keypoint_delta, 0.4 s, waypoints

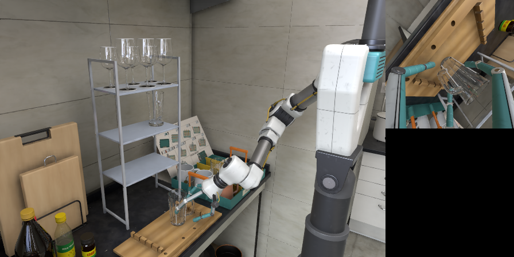R -23 670 994, -61 76 23, -71 -65 28, 88, tips 0 -50 199, 44 25 199, -44 26 199. Base. Camera 746, 0 31 95, 100 -1 0

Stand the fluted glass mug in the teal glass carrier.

R498417507535506498513538461t500500500i501500500m500500500 B500500500
